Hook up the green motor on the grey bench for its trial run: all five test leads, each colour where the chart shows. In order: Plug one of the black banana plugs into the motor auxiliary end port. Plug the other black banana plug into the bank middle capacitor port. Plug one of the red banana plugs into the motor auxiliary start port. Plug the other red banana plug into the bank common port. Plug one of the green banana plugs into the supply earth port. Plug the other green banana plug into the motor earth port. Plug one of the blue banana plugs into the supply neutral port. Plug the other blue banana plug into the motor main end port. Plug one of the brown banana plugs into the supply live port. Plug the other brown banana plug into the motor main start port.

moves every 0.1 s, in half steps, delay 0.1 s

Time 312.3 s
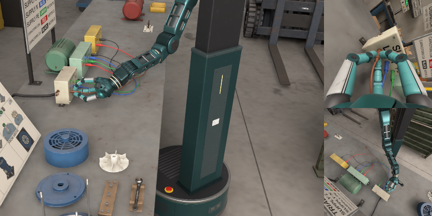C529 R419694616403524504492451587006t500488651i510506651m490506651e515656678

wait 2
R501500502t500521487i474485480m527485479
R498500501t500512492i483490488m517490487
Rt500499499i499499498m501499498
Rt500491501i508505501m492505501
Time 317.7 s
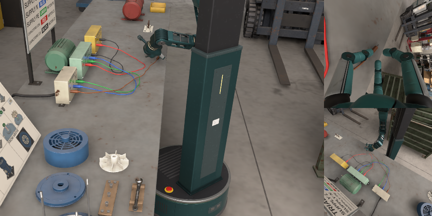C529 R504695744523554581590457503028t500478653i520511653m481511653e568663722

R504524517501500502500
R503520508
R501512504
R501508502500500500500t500503500i497498500m503498500
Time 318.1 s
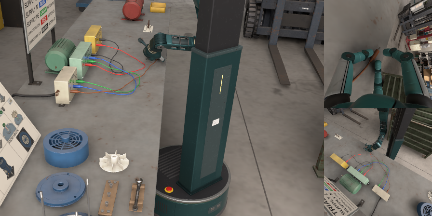C529 R505700748524553581591458501028t500478653i520511653m481511653e570663720

R500508500t500505500i495497500m505497500
R500508500t500505500
R500506500t500504500i495497499m504498500
R500506500t500501499i496498498m502499499
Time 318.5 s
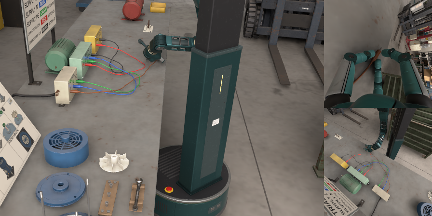C529 R505702749524553582591458500016t500484652i515509653m486508652e570663720

Rt500505498i492495496m507496496
Rt500509496i488493493m512493493
Rt500510495i489493493m513493492
hold
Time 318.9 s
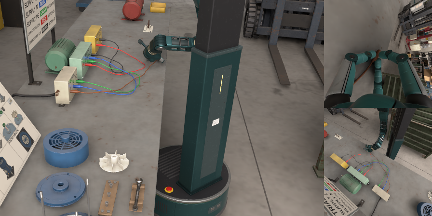C529 R505702749524553582591458501006t500486651i505503647m488507651e570663720

Ri497498498
Rm512493494
hold
hold
R496488501
